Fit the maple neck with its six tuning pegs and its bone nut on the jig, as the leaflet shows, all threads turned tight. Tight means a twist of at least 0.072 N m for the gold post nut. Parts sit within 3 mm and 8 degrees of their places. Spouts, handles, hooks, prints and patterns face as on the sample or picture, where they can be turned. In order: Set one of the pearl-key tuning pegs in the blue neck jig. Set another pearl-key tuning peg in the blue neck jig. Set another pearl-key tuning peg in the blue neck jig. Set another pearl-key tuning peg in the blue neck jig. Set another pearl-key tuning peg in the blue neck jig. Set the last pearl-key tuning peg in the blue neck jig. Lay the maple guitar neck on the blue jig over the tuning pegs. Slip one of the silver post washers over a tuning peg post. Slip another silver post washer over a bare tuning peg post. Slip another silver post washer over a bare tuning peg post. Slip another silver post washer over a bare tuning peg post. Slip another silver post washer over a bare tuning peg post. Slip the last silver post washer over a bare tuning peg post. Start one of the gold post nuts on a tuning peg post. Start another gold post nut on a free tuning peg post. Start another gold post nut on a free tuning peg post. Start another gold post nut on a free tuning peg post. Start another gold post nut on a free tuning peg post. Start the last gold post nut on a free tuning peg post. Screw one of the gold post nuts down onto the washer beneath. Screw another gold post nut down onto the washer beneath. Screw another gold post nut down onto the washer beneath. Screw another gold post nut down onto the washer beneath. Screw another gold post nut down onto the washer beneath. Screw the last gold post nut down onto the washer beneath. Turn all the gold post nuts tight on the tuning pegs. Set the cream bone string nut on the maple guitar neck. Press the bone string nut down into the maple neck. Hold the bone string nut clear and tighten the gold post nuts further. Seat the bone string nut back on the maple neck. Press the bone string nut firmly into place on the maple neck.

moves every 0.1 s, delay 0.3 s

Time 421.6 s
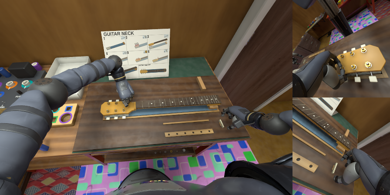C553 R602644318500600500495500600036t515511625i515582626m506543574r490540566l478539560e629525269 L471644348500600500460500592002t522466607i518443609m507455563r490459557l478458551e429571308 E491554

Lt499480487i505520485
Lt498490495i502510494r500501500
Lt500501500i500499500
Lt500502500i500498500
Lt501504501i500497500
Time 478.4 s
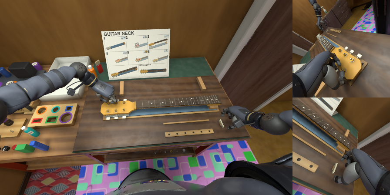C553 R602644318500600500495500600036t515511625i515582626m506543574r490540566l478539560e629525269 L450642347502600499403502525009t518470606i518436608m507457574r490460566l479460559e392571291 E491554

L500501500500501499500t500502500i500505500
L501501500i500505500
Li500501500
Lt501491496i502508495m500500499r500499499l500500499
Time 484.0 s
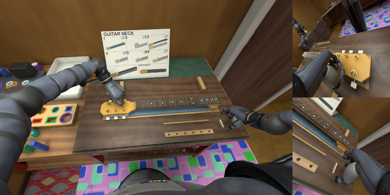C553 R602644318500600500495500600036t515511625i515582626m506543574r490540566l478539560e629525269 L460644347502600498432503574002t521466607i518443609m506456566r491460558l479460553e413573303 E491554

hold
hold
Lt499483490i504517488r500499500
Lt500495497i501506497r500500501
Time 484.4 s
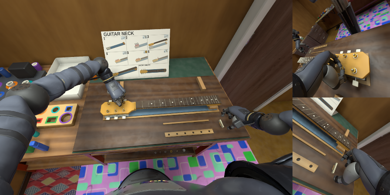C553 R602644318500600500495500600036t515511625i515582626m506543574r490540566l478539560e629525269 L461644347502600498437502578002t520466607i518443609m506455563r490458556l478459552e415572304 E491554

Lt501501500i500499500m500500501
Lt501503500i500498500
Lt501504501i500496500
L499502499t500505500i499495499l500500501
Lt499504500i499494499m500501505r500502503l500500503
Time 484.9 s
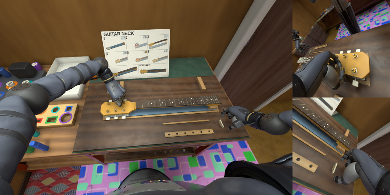C553 R602644318500600500495500600036t515511625i515582626m506543574r490540566l478539560e629525269 L461644347501600498437502578005t520468607i518441609m506455563r490459557l478459552e415572304 E491554

Lt498500499i499497499m500500506r500501506l500501503
Li500499500m500500506l501502505
Lm500500505r500500503
L500500500t499499500m500501505r500500502l501501503
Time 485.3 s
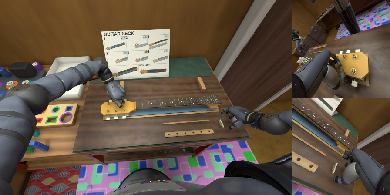C553 R602644318500600500495500600036t515511625i515582626m506543574r490540566l478539560e629525269 L460644347501600498437502578011t519472607i518435608m506456569r490460561l478459555e415573304 E491554

L502495500500499500500r500500502l500500502
L508492501500498500500r500500502l500500502
L520495502500494500500r500500502
L529500502500492500500
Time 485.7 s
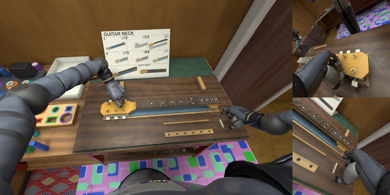C553 R602644318500600500495500600036t515511625i515582626m506543574r490540566l478539560e629525269 L461643347501600498437502577010t518471606i518435608m506456574r490460564l479461558e415572304 E491554

L523506501500493500500
L511509501t500495500i501505500
L503507501
L501504500500501499500i501505500
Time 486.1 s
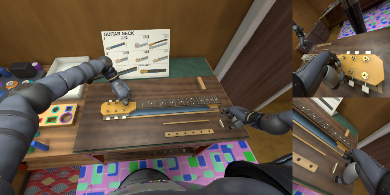C553 R602644318500600500495500600036t515511625i515582626m506543574r490540566l478539560e629525269 L470642348501600498430502571010t518470606i518435608m506457574r490460566l479461560e418573304 E491554

Lt500503500i500505500
Li500505500
Lt500502500i500501500
Lt501491496i502508495m500500499r500500498l500500499
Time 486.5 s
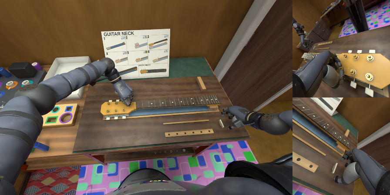C553 R602644318500600500495500600036t515511625i515582626m506543574r490540566l478539560e629525269 L471644348502600498430503571004t518467607i519441608m506457574r490460566l479461560e419574305 E491554

Lt502481491i503515489m500500497r500500497l501500497
L499501500500501500500t502477486i504519485r500500497
L499501500500504500500m500500497r500500497l501499497
L500501500500509500500t503477486i504521484m500500497r500500497e511495505
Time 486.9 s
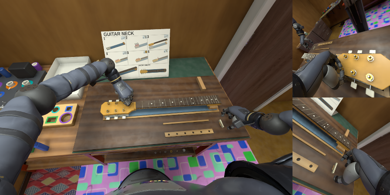C553 R602644318500600500495500600036t515511625i515582626m506543574r490540566l478539560e629525269 L471644348502600498430503571002t518467606i519444608m506456572r490460564l479461558e419574304 E491554

L500501500500515500500m500500497r500500497l500500498
L500501500500519500500i505522484m500500497r500500497l500500498
L500501499500520500500
L500501499500519500500i505522483m500500497r500499497l500499498
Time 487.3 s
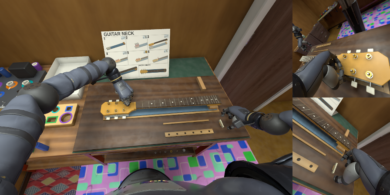C553 R602644318500600500495500600036t515511625i515582626m506543574r490540566l478539560e629525269 L471644348502600498439503579001t517466607i519443608m506456569r490460561l479460555e423573306 E491554

L500502500500516500500
L500502500500512501500m500500497l500499498
hold
L499502500500502500500m500499498r500499499
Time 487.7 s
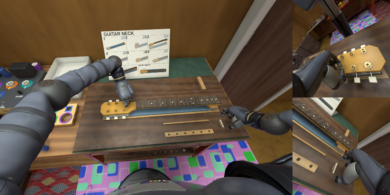C553 R602644318500600500495500600036t515511625i515582626m506543574r490540566l478539560e629525269 L471644348502600497463503593002t518466607i518443609m506456565r490459558l479459553e432573308 E491554

hold
hold
Lr499499499l500499499
hold
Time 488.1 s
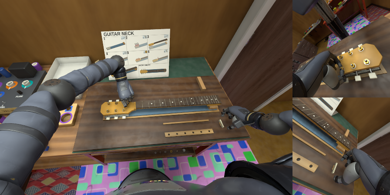C553 R602644318500600500495500600036t515511625i515582626m506543574r490540566l478539560e629525269 L471644348501600497468503595002t518466607i518443609m506456563r490459557l478459552e434573308 E491554

hold
hold
hold
Lt502487493i503513492
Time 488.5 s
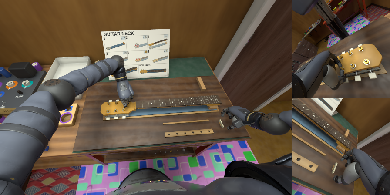C553 R602644318500600500495500600036t515511625i515582626m506543574r490540566l478539560e629525269 L471644348501600497468503595002t518466607i518443608m506455563r490458556l478458551e434573308 E491554

Lt500499499i500502499
Lt500501500i500499500
L500501500t500503500i500497500
L500501500t500504501i500496500
Lt500506501i499493500m500501502r500501502l500501501
Lt500503499i499495499m500501506r500501504l500501503
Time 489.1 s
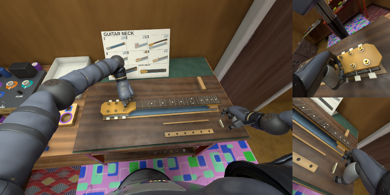C553 R602644318500600500495500600036t515511625i515582626m506543574r490540566l478539560e629525269 L471644348501600497468503595003t518467607i518442609m506455563r490458556l478458551e434573308 E491554

Lt500500499m500502507r500502507l500501504
Lt500498499m500500506l501502506
Lm500500505r500500504
L500498500500499500500m500499504r500499503l501500502
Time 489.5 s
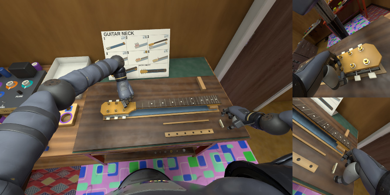C553 R602644318500600500495500600036t515511625i515582626m506543574r490540566l478539560e629525269 L471644348501600497468503595011t517472607i518436608m506457567r490459559l478459553e434573308 E491554

L500492500500498500500r500500502l500500502
L500489499500491500500r500500502
L500493496500478500500e467495495
L499497494500465500500e452498488
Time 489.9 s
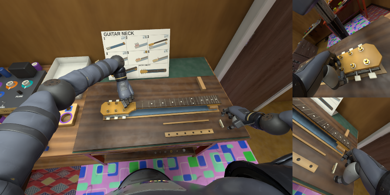C553 R602644318500600500495500600036t515511625i515582626m506543574r490540566l478539560e629525269 L471643348501600497467503594010t518471606i518435608m506457573r490459564l478460558e433572308 E491554

L498500492500455500500l501500501e442501481
L498501491500449500500e438502473
L499501491500447499500e441500469
L500500491501449499500e450495471
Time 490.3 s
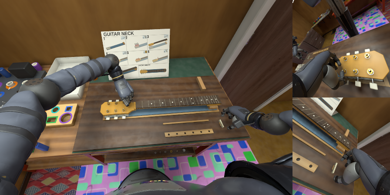C553 R602644318500600500495500600036t515511625i515582626m506543574r490540566l478539560e629525269 L471640346501600498428502569010t518470606i518435608m506456574r490460566l478461559e414571304 E491554

L501501492501454499500e461488476
L500501493501458499500e472480484
L500501494500464499500e482478491
L500501495500470499500
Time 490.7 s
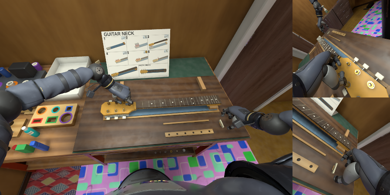C553 R602644318500600500495500600036t515511625i515582626m506543574r490540566l478539560e629525269 L471640343502600500401502511010t518470606i518435608m506456574r490460566l479461560e393569293 E491554

L500501495500474500500e493489496
L501501495499475500500e493505492
L501502495499472499500e491526484
L500501495500468500500e492542478
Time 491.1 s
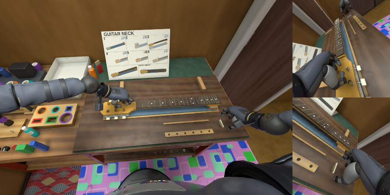C553 R602644318500600500495500600036t515511625i515582626m506543574r490540566l478539560e629525269 L471640340502600502409502458010t518470606i518435608m506456574r490460566l479461560e387561290 E491554

L499501496501466500500e498549477
L499501497501465500500e506545482
L499503496501465501500
L500507497501474501500
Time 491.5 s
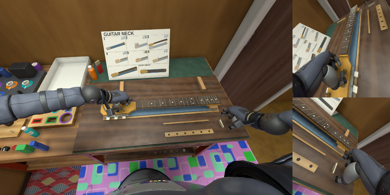C553 R602644318500600500495500600036t515511625i515582626m506543574r490540566l478539560e629525269 L471640338502600501432502427010t518470606i518435608m506456574r490460566l479461560e385576282 E491554

L501513499500487500500t500499500i500501500
L500512500t500495500i501505500
L500507500
Li501505500
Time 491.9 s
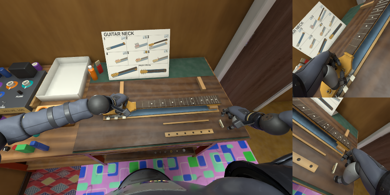C553 R602645318500600500495500600036t515511625i515582626m506543574r490540566l478539560e629526269 L470643336501600502469503405010t518470606i518435608m506456574r490460566l479461560e388587279 E491554

Lt500503500i500505500
Lt500503500i500505500
Li500503500
L499501500500501500500t501491496i502507495m500500499r500500499l500500498
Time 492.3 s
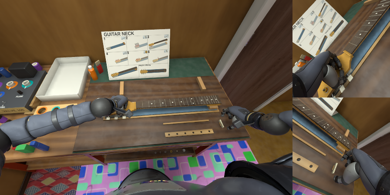C553 R602644318500600500495500600036t515511625i515582626m506543574r490540566l478539560e629526269 L471644336501600502469503405004t517467607i519441608m506456574r490460566l479461560e389588279 E491554

L499501499t502482491i503514490m500500497r500500497
L500501499500503500500t503477487i504518486l501500497
L500501500500506500500i504519486m500500497r500500497
L500501500500512500500t502477486i504521485m500500497r500500497l501500498
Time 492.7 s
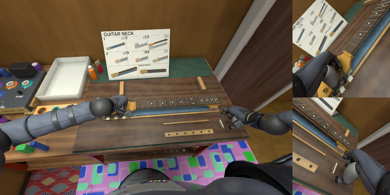C553 R602645318500600500495500600036t515511625i515582626m506543574r490540566l478539560e629526269 L471644336501600502468502405003t518468606i519444607m506456573r490460565l479461559e388588278 E491554

L500501501500517500500m500500497l500500498
L500502501500520500500t503477485i505522484m500500497r500500497l500500498
L500502501500520500500
L500502501500518500500m500500497r500499497l500499498e495484505
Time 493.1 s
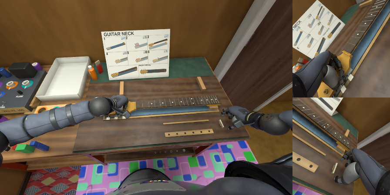C553 R602644318500600500495500600036t515511625i515582626m506543574r490540566l478539560e629526269 L471644336501600502456502410002t518466607i519443608m507456569r490460562l479460556e386585279 E491554

L500502501500514500500
L500502501500508500500m500500497r500499498l500499498
hold
L500502501500501500500
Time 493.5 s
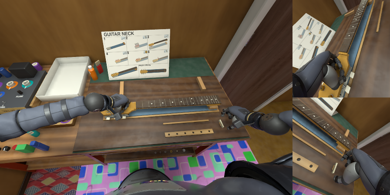C553 R602644318500600500495500600036t515511625i515582626m506543574r490540566l478539560e629526269 L471644337502600502434502425002t518467607i519444608m507456566r490459559l479460553e385579281 E491554

Lm500499499r500499499l500499499
Lt502478486i505521484
Lt501489494i502511494
Lt500501500i500501500m500501501r500501501l500501501
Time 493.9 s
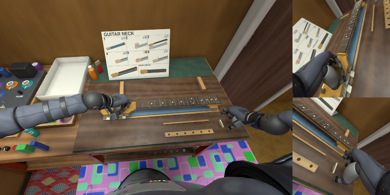C553 R602644318500600500495500600036t515511625i515582626m506543574r490540566l478539560e629526269 L471644337502600502430502429002t518467607i519444608m507456563r490459557l478459552e385578281 E491554

Lt500502500i500498500
Lt500503501i500497500
Lt500504501i500496500
Lt499506500i499493500m500500503r500500502l501500502
Lt499504499i499495499m500500506r500501504l501501504
Lt499499499m500500506
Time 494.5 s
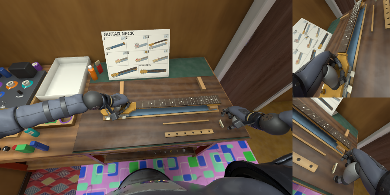C553 R602644318500600500495500600036t515511625i515582626m506543574r490540566l478539560e629526269 L471644337502600502430502429006t518470607i518441609m507456564r490459558l478459552e385578281 E491554

Lt500497499m500500506r500502503l500500503
Lm500500505r500500502l500500502
Lr500500502
Lr500500502l500500502
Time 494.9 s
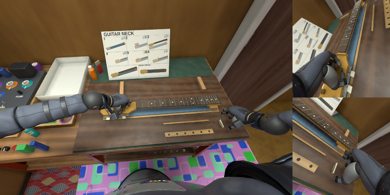C553 R602644318500600500495500600036t515511625i515582626m506543574r490540566l478539560e629526269 L471644337502600502430502429011t517472607i518436608m507456570r490460562l479460556e385578281 E491554

L499498499500499500500r500500502
L498493499500497500500l500500501
L492493499500488500500r500499502l501501501
L484496498500476500500
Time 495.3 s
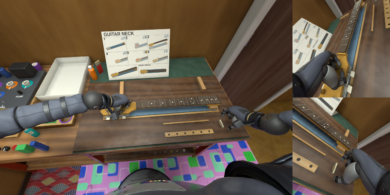C553 R602644318500600500495500600036t515511625i515582626m506543574r490540566l478539560e629526269 L471644336502600502430502428009t517470606i518436608m507457574r490461565l478460559e384578281 E491554

L479500497500469500500
L478501498501467500500e498513488
L483505499501474500500
L491509500500485500500i500501500
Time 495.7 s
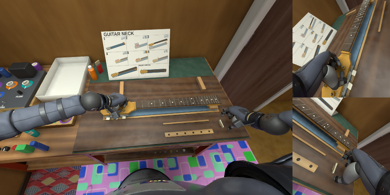C553 R602645318500600500495500600036t515511625i515582626m506543574r490540566l478539560e629526269 L466642336501600502450502414009t517470606i518436608m507457574r490460566l479461560e382582276 E491554

L497509499t500495500i501505500
L499505500
L500503500i500505500
Lt500503500i500505500
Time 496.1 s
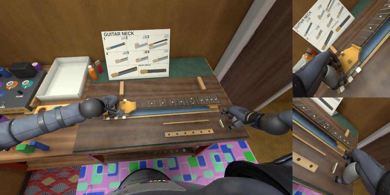C553 R602644318500600500495500600036t515511625i515582626m506543574r490540566l478539560e629526269 L460644336501600503479503402008t517470606i518437608m507457574r490460566l479461560e383585273 E491554

Lt500503500i500505500
Lt500501500i500501500
Lt501490496i502508495m500500499r500500498l500500498
Lt502482491i503515489m500500497r500500497l500500497
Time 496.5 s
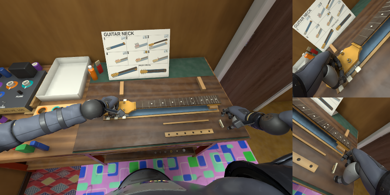C553 R602644318500600500495500600036t515511625i515582626m506543574r490540566l478539560e629526269 L460644336501600503479503402004t517469606i518442608m507457574r490460566l479461560e383585274 E491554

L500501499500503500500t503478487i504519486
L500501500500507500500i504519485m500500497r500500497l501500497
L501501500500513500500t502477486i504522484m500500497r500500497
L500501500500518500500m500500497l501499498
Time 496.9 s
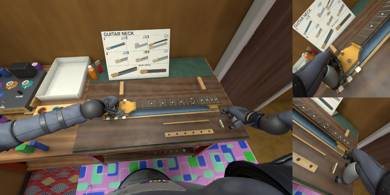C553 R602644318500600500495500600036t515511625i515582626m506543574r490540566l478539560e629526269 L460644336501600502478503402002t518467606i519444608m507456572r491460564l479461558e383585274 E491554

L500501500500521500500m500500497r500500497l500500498
L501502501500521500500
L501502500500519500500t501477484m500500497r499500497l500500498
L501502500500515500500
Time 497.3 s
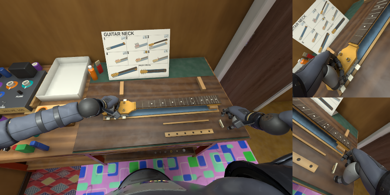C553 R602644318500600500495500600036t515511625i515582626m506543574r490540566l478539560e629526269 L460644336501600502458502409002t519466607i518443609m507456568r491460561l479460555e380581273 E491554

L501502500500509500500m500500497r500499498l500499498
hold
hold
R500502500 Lt499478486i505522483m500499499l500499500
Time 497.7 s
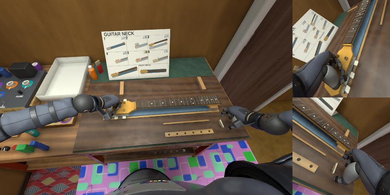C553 R602644318500600500495500600036t515511625i515582626m506543574r490540566l478539560e629526269 L460644336501600502437502422002t521467607i518443609m507456565r490460558l479460552e379576274 E491554

R499504501 Lt499489494i503512493
R499508501e500506504 L501502500500501500500t500501500i500501500m500500501l500501500
R498512501500499500500e500510506 Lt500502500i499499500m500501501l500501500e500497502
R498515501e502514504 L500501500t501503501i497497500
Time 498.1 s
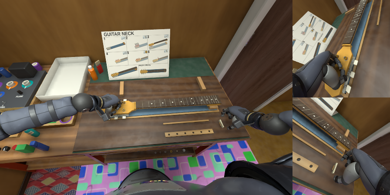C553 R602645318500600500495500600036t515511625i515582626m506543574r490540566l478539560e630526269 L460644336501600502437502423002t521467607i519443609m507456563r491459557l478459552e379576274 E491554

R499513502500499500500 L499496500t501504500i499495500
R499510501t500505500i500496500 L499489499t499506501i499492499m500500503r500501502l501500502
R499506500i500495500 L495480498500499500500t497502499i499495499m500500506r500501504l500500503
Rt500505500 L488474495i499496499m500500506r500501504l500501503
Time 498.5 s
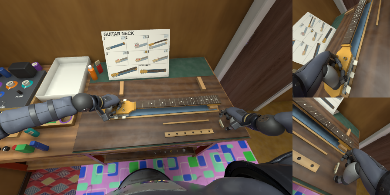C553 R601649319500600500494500600036t515511625i515582626m506543574r490540566l478539560e630531271 L460644336501600502436502423005t521469607i519442609m507456564r491459557l478460552e378575275 E491554

R500501500t500504500i500495500 L477468491500498500500t497507500i499490499m499500506r499499505l500501505
Rt500504500i500495500 L467465487500497500500t496513504i497483505m499500504
Rt499504500i499495500 L457470482499496500500t496512505m500500503r500499503l501500503
Rt499505500i499495500 L450479479499495500500t497510504r500500502l501500502
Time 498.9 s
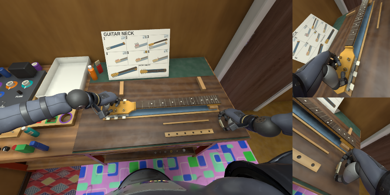C553 R601651319500600500493500600029t516516625i515578626m506543574r490540566l478539560e631533270 L457634334501600502437502423012t519472607i517435608m507457570r491460561l478461555e373569270 E491554

Rt500505499i500495499r500500499 L447490478499495501500
Rt501510498i501490498m500500497r500500497l501500498 L447497478499495501500i500499500r500500501l500500501
Rt501514497i502485497 L453500480499496500500t500501500
Rm500500497r500500497l501500497 L461501484499496500500t501500500
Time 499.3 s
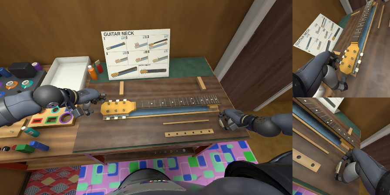C553 R601651319500600500494500600024t515519625i515574626m506543574r490540566l478539560e631533270 L438623327501600502442502419035t515487612i515419613m506457574r490459565l479461559e363559251 E491554

Rt501515497i502484497m500500497r500500497 L473501489
Rm500500497r500500497l501500498 L483501493499498500500
Rm500500497r500500497l500500498 L492501497
Rm501500497r500500497l500500498
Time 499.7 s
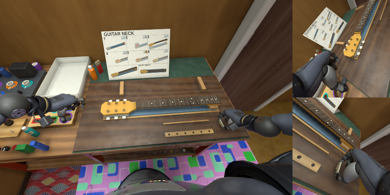C553 R601651319500600500494500600023t515520625i515573625m506543570r490540562l479540557e631533271 L418622319500600501447501415037t515489612i515418613m506457574r490459566l479461560e360555235 E491554

hold
Rm500500497r500501497l500501498
hold
R500497500
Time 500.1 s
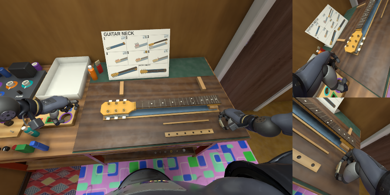C553 R601651319500600500494500600023t515520625i515573626m507543566r490540558l479540554e631533270 L416622318500600500448500414037t515489612i515418613m506457574r490459566l479461560e360554233 E491554

R498492500m500501498r500501499l500501498
R490488502e493485510
R481487504e487484521
R468483506m500501500r499501499e478478534
R457480508e466475546
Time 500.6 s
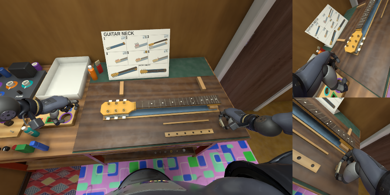C553 R600649319500600500494500600023t515520625i515573626m506544563r490541557l478541552e629529272 L416622318500600500448500414037t515489612i515418613m506457574r490459566l479461560e360554233 E491554

R454482509e457476552
R456486508e445477555
R458488508e425476559
R464492506500499501500e429483546
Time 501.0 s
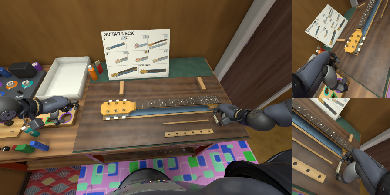C553 R585641322500600500494500600024t515520625i515573626m506545563r490542556l478541551e616519291 L416622318500600500448500415037t515489612i515418613m506457574r490459566l479461560e360554233 E491554

R479497503e460493522
R495500500500500501500e489498505
L502500499
hold
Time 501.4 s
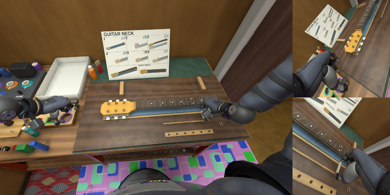C553 R570636325500600500493500600024t515520625i515573626m506545563r490542556l478541551e592513309 L416622318500600500448500414037t515489612i515418613m506457574r490459566l479461560e360554233 E491554

hold
hold
hold
R503496500500499500500
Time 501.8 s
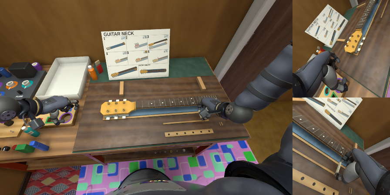C553 R569636325499600500493500600024t515520625i515573626m506545563r490542556l478541551e591513310 L415622318500600500448500414037t515489612i515418613m506457574r490459566l479461560e359554234 E491554

R507490500500498500500e513488485
R511482501500496500500e525481471
R515475501500494500500e530475459
R516471501500493500500e524472457
